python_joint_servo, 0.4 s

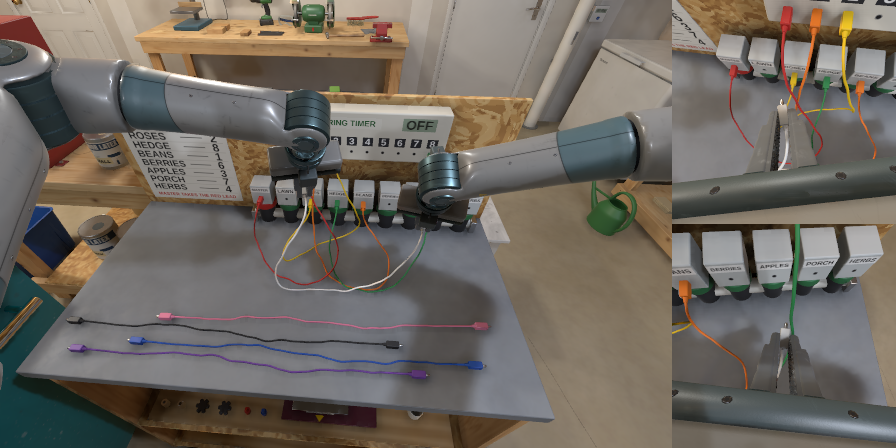R joints 101 30 -118 110 -120 70 -76, 679 -171 151, 48 -13 -87, -26 -97 0, 12. L joints 102 26 -104 108 68 -83 101, 680 117 241, 48 15 -87, 28 -96 -1, 12. Torso joints 801. Base. Head 4 44. Camera 139 6 670, 71 5 -70, 7 -100 0
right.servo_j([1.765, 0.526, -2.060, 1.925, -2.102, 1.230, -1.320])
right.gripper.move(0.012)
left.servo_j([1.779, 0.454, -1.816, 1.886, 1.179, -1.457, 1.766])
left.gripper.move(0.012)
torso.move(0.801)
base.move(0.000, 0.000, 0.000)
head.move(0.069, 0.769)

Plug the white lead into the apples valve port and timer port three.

right.servo_j([1.735, 0.556, -2.085, 1.789, -2.106, 1.008, -1.650])
right.gripper.move(0.000)
left.servo_j([1.778, 0.288, -1.762, 1.634, 1.233, -1.339, 1.441])
left.gripper.move(0.000)
head.move(0.068, 0.769)
